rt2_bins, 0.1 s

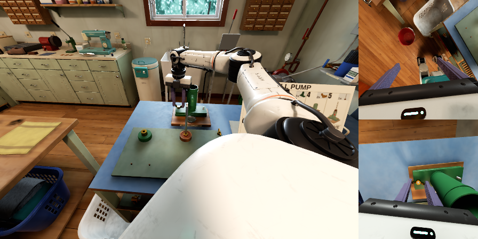R 483 -580 79, 0 1 -100, -95 -32 0, 44. L 337 159 288, 0 0 -100, 0 -100 0, 128. Base. Head -55 40. Camera 119 -69 494, 44 -63 -64, -82 -58 0

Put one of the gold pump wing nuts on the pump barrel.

0 128 128 128 128 128 128 136 128 128 128 128 128 128 0 128 128 128 128 128
